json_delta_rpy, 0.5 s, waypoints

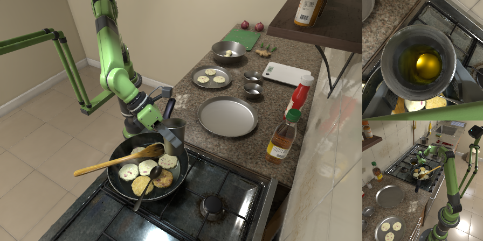R 470 -295 1064, 62 17 -77, 65 -66 38, 64. Camera 704 -659 1561, -36 62 -70, 87 50 -1

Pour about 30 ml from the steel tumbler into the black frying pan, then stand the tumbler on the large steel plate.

{"arm": {"position": {"x": 36.4, "y": -82.0, "z": -15.3}, "rotation": {"roll": -12.4, "pitch": -8.0, "yaw": -6.5}, "grip": 0.45}}
